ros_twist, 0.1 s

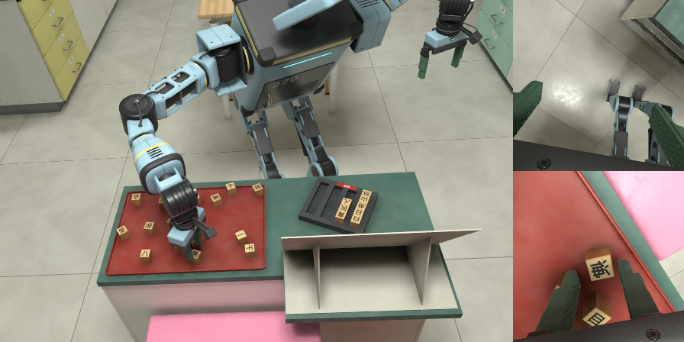R 531 -536 56, -1 -1 -100, 69 -73 0, 40. L 413 312 282, 0 0 -100, 0 -100 0, 110. Base. Camera 1286 -592 1056, -67 23 -71, 40 91 -8

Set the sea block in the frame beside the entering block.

right_twist: {linear: {x: 0.004, y: -0.001, z: -0.052}, angular: {x: 0.00, y: 0.00, z: 0.00}}
right_gripper: {position: 0.040}
left_twist: {linear: {x: 0.000, y: 0.000, z: 0.000}, angular: {x: 0.00, y: 0.00, z: 0.00}}
left_gripper: {position: 0.110}
cmd_vel: {linear: {x: 0.000, y: 0.000}, angular: {z: 0.00}}
